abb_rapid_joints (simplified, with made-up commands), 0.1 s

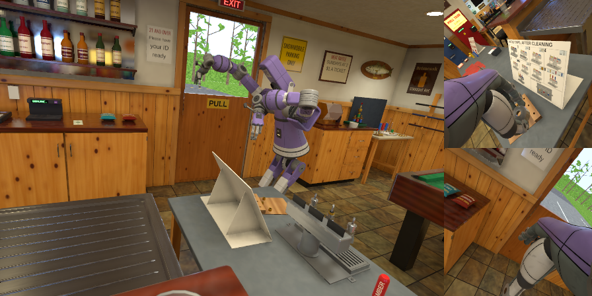R joints -16 147 35 61 91 -104 98, 521 -452 548, 4 -13 -99, -12 -99 12, 96, tips 15 -12 123, 21 106 124, 4 106 125, -12 107 122. L joints 141 45 -114 124 79 -102 133, 439 218 328, 3 0 -100, -49 -87 -1, 23, tips 15 -26 124, 24 -64 126, 5 -65 126, -10 -43 56. Torso joints 477. Base. Camera 1295 1319 670, -49 -82 -30, -87 48 12
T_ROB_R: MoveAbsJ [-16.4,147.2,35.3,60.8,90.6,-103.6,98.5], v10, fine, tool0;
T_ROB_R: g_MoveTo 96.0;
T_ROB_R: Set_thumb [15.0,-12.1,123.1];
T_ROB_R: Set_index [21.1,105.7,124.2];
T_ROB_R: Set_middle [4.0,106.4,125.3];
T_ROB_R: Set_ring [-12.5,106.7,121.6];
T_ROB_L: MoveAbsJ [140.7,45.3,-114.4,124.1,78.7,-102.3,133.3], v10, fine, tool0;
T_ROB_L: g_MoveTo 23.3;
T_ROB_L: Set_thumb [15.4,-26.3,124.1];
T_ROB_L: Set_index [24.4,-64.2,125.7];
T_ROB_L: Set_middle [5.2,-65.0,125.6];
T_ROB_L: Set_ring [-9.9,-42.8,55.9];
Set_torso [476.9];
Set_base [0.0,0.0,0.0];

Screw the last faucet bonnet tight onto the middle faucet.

T_ROB_R: MoveAbsJ [-16.6,147.2,35.2,60.5,90.6,-103.6,98.3], v200, fine, tool0;
T_ROB_L: MoveAbsJ [140.7,45.1,-114.3,123.9,78.8,-102.3,133.2], v150, fine, tool0;
T_ROB_L: g_MoveTo 8.3;
T_ROB_L: Set_thumb [17.2,-45.9,118.2];
T_ROB_L: Set_index [21.7,-52.9,121.9];
T_ROB_L: Set_middle [6.2,-56.0,121.6];
T_ROB_L: Set_ring [-9.9,-42.8,55.8];
Set_base [-28.0,12.4,-1.0];
